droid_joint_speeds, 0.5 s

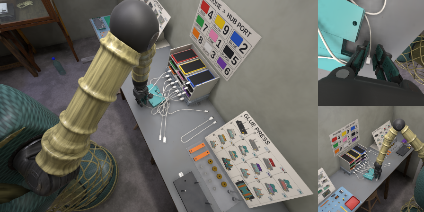R joints 137 6 13 123 -47 -23 -29, 600 -170 24, -1 -7 -100, -98 19 -1, 21. Torso joints 653. Base. Camera 191 -501 943, 44 21 -87, 59 -80 10

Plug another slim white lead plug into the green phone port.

[-0.02, -0.01, -0.01, -0.01, 0.00, 0.02, 0.00, 1.00, 0.000, 0.000, 0.000, 0.000]
